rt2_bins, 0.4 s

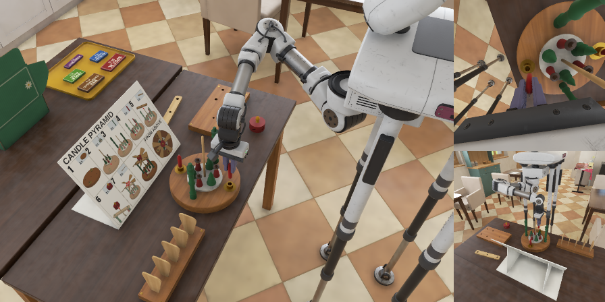R 530 199 126, -1 0 -100, 100 0 -1, 13. Base. Camera 185 992 1146, 28 -62 -73, -91 -41 0

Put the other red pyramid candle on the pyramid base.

0 126 134 122 128 128 128 255 128 128 128
